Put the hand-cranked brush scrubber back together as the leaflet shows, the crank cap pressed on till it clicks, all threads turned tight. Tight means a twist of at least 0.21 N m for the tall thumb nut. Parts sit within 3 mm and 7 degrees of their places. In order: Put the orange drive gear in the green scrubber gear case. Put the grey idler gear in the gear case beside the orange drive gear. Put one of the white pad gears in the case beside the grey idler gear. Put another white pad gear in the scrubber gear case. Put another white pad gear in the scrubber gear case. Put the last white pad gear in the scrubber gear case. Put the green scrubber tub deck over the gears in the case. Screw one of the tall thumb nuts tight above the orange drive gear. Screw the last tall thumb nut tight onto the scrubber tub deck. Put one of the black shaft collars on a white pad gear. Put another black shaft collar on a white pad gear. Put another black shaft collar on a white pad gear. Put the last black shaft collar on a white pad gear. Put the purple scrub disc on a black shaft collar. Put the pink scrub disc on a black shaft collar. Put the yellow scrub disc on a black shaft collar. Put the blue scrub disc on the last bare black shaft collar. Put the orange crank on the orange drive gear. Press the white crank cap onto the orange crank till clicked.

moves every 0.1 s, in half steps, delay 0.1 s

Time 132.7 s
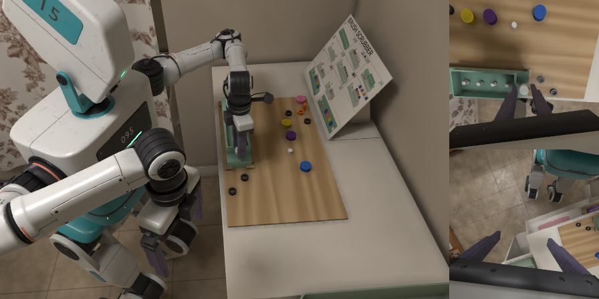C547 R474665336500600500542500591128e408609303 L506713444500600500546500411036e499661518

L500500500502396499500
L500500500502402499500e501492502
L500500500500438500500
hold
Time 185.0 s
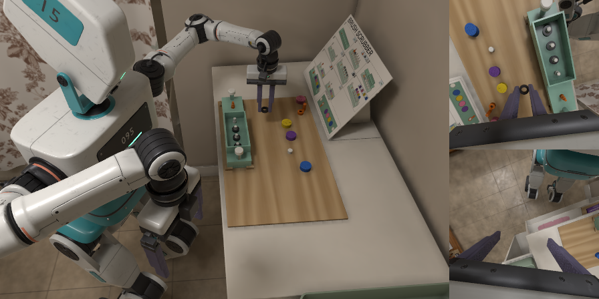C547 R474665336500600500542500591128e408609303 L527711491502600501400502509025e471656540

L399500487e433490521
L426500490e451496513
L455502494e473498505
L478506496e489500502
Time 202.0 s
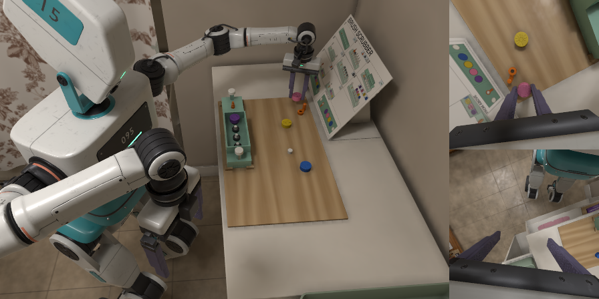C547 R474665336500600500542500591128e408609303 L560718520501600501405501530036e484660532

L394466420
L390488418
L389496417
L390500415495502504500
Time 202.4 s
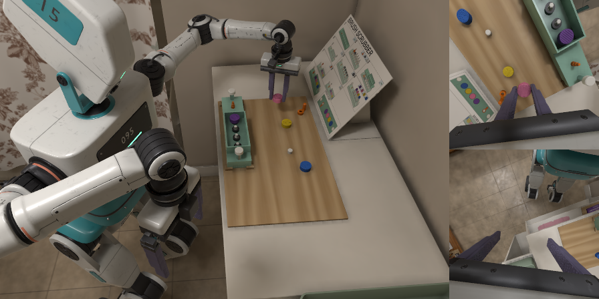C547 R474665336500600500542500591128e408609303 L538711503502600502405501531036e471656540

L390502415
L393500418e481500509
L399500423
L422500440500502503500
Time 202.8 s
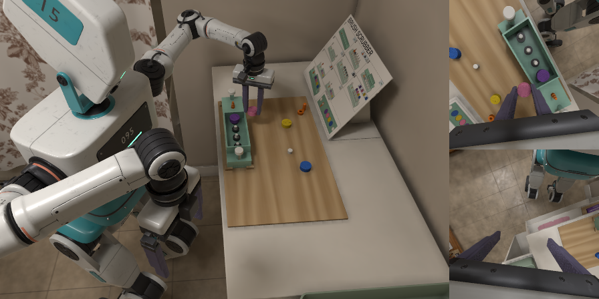C547 R474665336500600500542500591128e408609303 L514711485502600501405501532036e466655542

L449502459
L473506478
L491510492
L499516498
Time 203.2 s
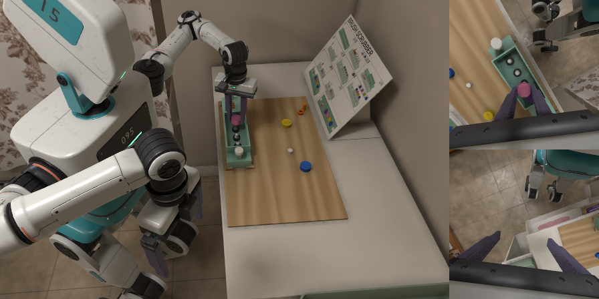C547 R474665336500600500542500591128e408609303 L504712478500600501406500533036e467655542

L502522499
L500516500
L500506500
hold
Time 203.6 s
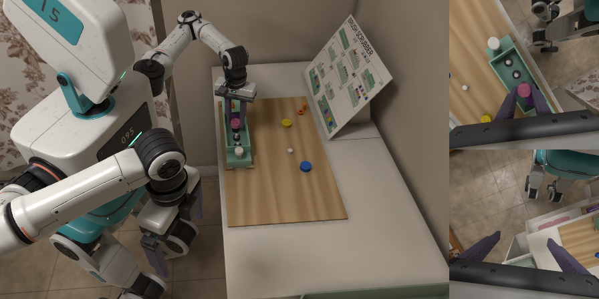C547 R474665336500600500542500591128e408609303 L504715478500600501406500533036e466655542

hold
L500502500
L500504500498500501500
L500508500
L500508500
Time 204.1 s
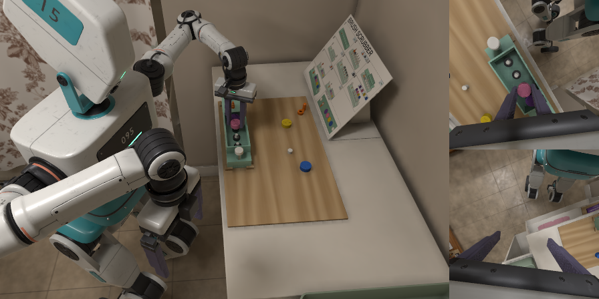C547 R474665336500600500542500591128e408609303 L504716478500600500406500533036e466655542

L500508500
L500510500
L500500500
hold
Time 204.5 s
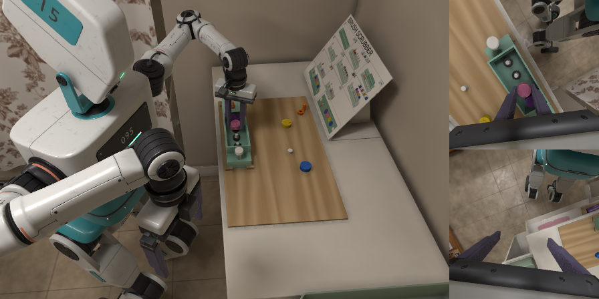C547 R474665336500600500542500591128e408609303 L504717478500600500405500533036e466655542

hold
L500500500
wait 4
L500498500
L500496500499488498500
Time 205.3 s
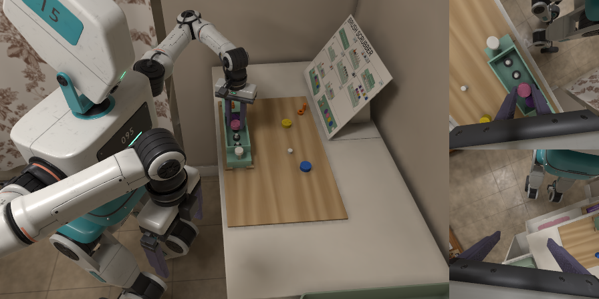C547 R474665336500600500542500591128e408609303 L504716478500600500406500533036e466655542

L500498500499464498500
L500502500500462500500
L500506500500480500500
L500508500
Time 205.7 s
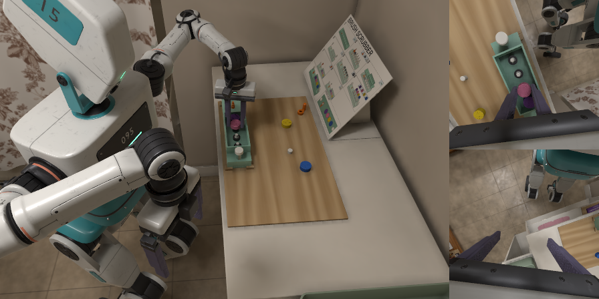C547 R474665336500600500542500591128e408609303 L504716478500600500401500513036e465655542

L500508500
L500508500
L500510500
L500508500
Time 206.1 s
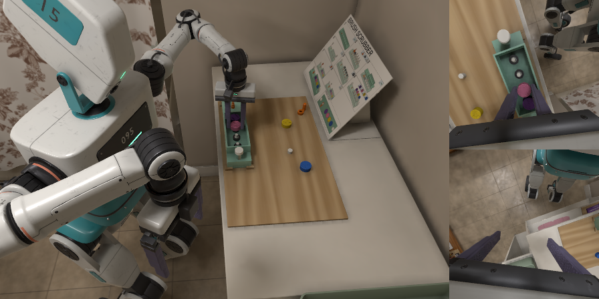C547 R474665336500600500542500591128e408609303 L504718478500600499401500512036e465654542

hold
hold
L500500500
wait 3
L500500500500500500510
L500500500500500500507
hold
hold
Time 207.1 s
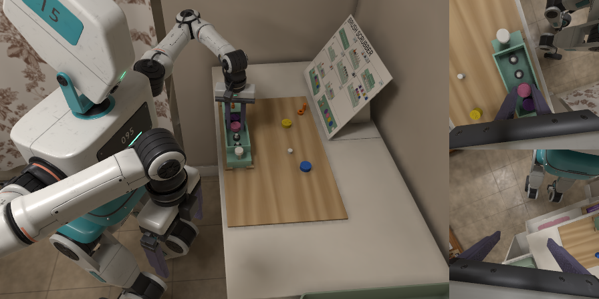C547 R474665336500600500542500591128e408609303 L504719478500600499401500512036e465654542

hold
hold
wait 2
L500480500
L500462500501500502500
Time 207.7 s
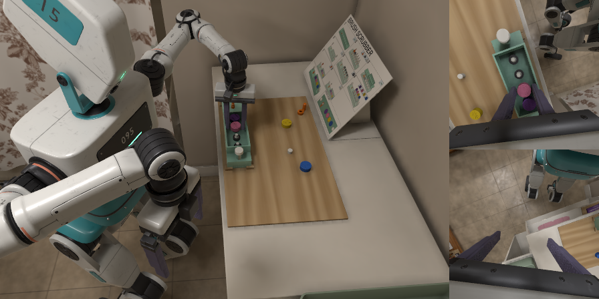C547 R474665336500600500542500591128e408609303 L504717478500600499401500512043e465654542

L501468502
L507482502
L525492508500502500500
L550498515500506500506
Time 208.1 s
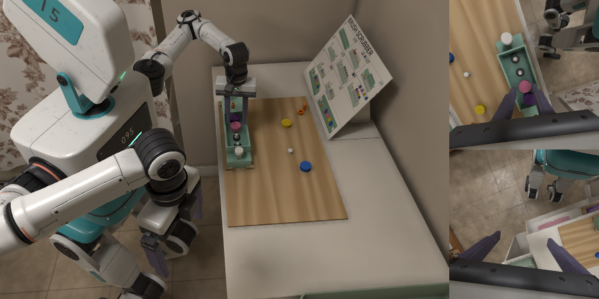C547 R474665336500600500542500591128e408609303 L507712479500600500401500513043e467655542

L579500524500510500500
L604502532502510499500
L616504537502512499500
L619510537502512499500
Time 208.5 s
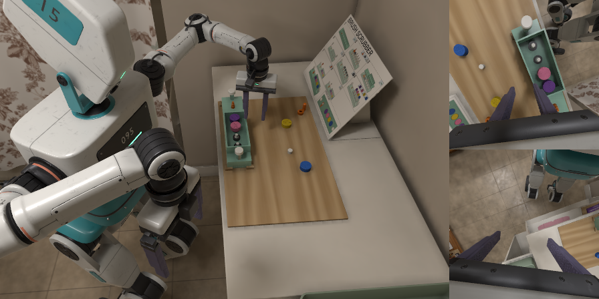C547 R474665336500600500542500591128e407609303 L527712485499600500402499520049e476658538

L616528537500512497500
L605544533500510497500
L578542526503508497500
L548532516503506497500
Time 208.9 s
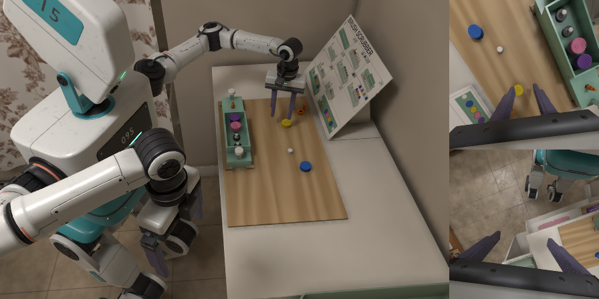C547 R474665336500600500542500591128e407609303 L549720492499600500404499528049e486662531

L523518509
L508510503
L503506500
hold
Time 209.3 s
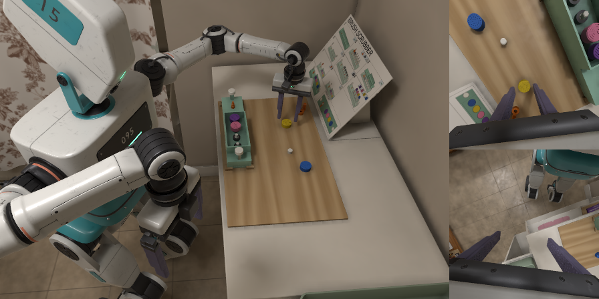C547 R474665336500600500542500591128e408609303 L552723493500600500404499529049e488663530

hold
hold
L500506500
L499512498499498498500
L499522498
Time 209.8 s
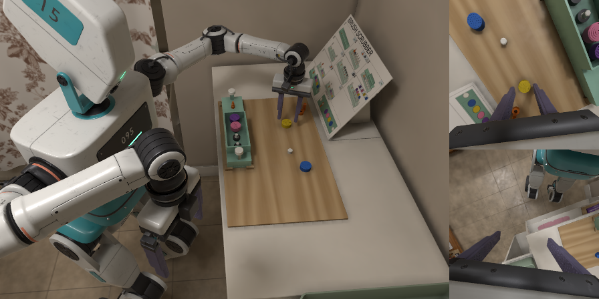C547 R474665336500600500542500591128e408609303 L552724492500600500404500529049e487663530

L500528500
L500526500
L500518500500500500460
L500508500500500500460
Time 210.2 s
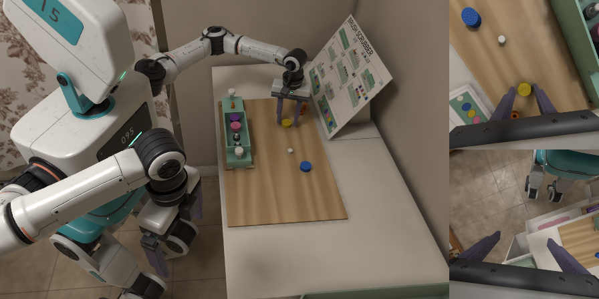C547 R474665336500600500542500591128e408609303 L552728492500600500404500528049e487664530

L500502500500500500460
hold
hold
L500500500500500500464
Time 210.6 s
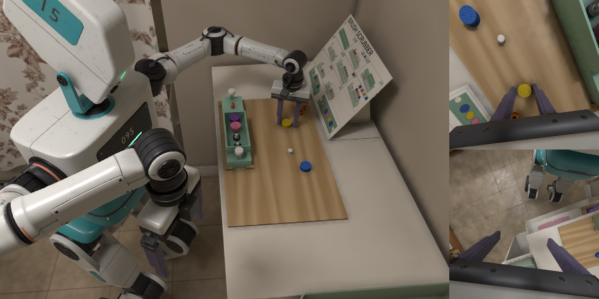C547 R474665336500600500542500591128e408609303 L552729492500600500404500528036e487664530

hold
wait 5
L488476495
L473450487
L451424474500502500500
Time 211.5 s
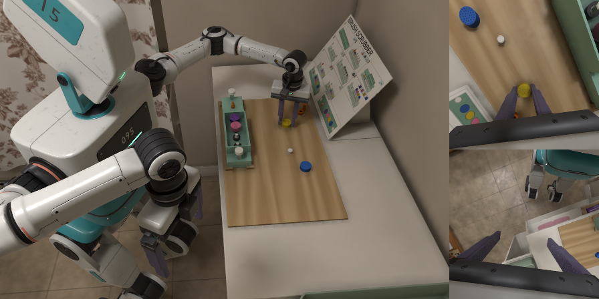C547 R474665336500600500542500591128e408609303 L550726492501600500404501528036e486663531

L430414462
L415438454500502503500
L406468449500504503500
L402488447
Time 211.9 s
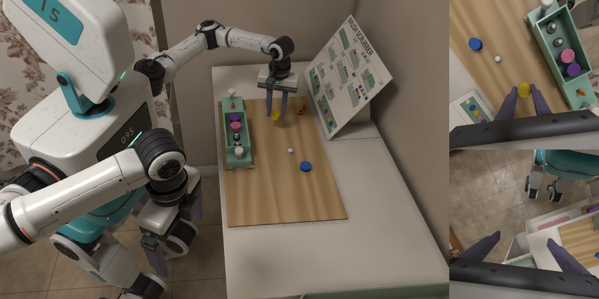C547 R474665336500600500542500591128e408609303 L537712485501600500404501529036e482660534

L401498446498502504500
L405502448498502504500
L413502451
L430500462498502501500
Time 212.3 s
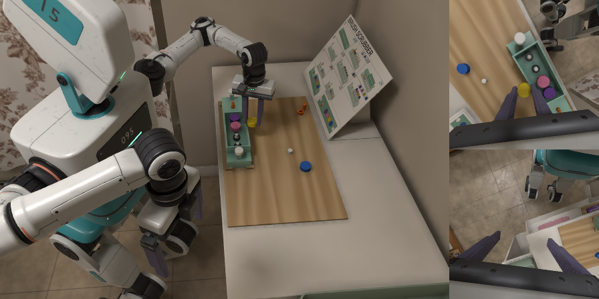C547 R474665336500600500542500591128e408609303 L514711472501600501405501531036e478658536

L451502474
L475506487
L492512494
L497518497
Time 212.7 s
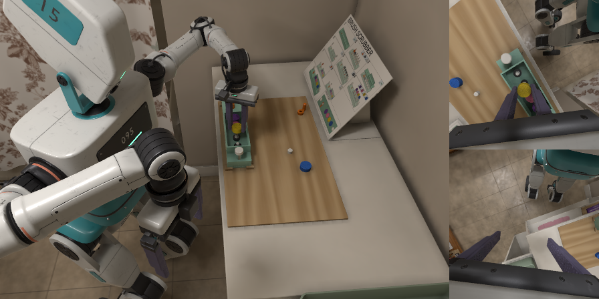C547 R474665336500600500542500591128e408609303 L505712468501600500405501532036e478658536

L499522498
L500514500500502500500
L500504500
L500500500500500500500
